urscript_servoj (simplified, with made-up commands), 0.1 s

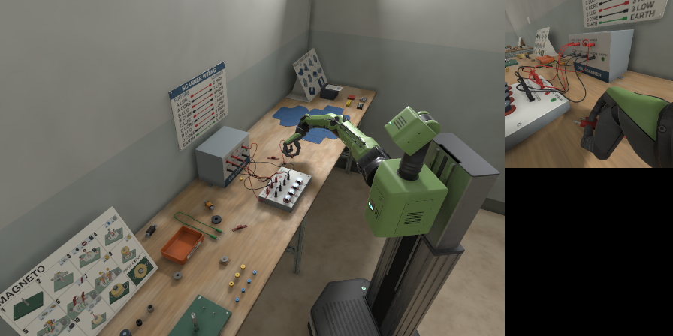R joints -47 87 33 82 115, 269 -643 36, 3 60 -80, 100 -8 -2, 0, tips 18 35 106, 19 56 108, 6 44 63, -10 42 56. Torso joints 601. Base. Camera 645 751 1059, -9 -79 -61, -99 12 -1
servoj([-0.8286, 1.5221, 0.5804, 1.4311, 2.0078])
rq_move(254)
set_thumb([0.018, 0.035, 0.106])
set_index([0.019, 0.056, 0.108])
set_middle([0.006, 0.044, 0.063])
set_ring([-0.010, 0.042, 0.056])
set_torso([0.601])
set_base([0.000, 0.000, 0.0000])

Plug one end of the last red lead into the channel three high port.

servoj([-0.7970, 1.5710, 0.4990, 1.4178, 2.1742])
rq_move(255)
set_thumb([0.018, 0.043, 0.102])
set_index([0.020, 0.048, 0.103])
set_middle([0.007, 0.045, 0.063])
set_ring([-0.010, 0.041, 0.057])
set_base([0.000, 0.000, -0.0001])
